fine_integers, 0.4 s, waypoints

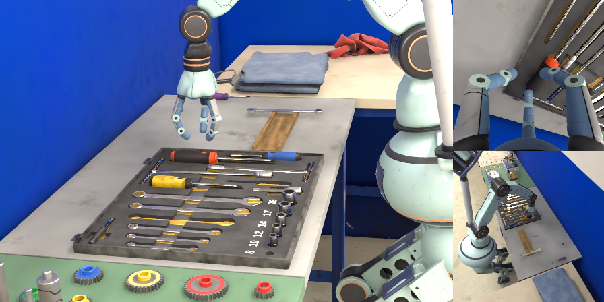R 447 119 870, 2 0 -100, 0 100 0, 44, tips 0 -30 146, 26 15 147, -25 15 147. Base. Camera -21 1704 1423, 23 -91 -34, -97 -23 -5
44721,11884,87038,54,31206,64,4386,0,-3040,14644,2606,1475,14650,-2537,1494,14673,0,0,0

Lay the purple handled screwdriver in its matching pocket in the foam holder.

46941,-2121,87395,-88,31322,-3,3938,0,-2818,14714,2488,1409,14665,-2425,1411,14688,-3,20,0
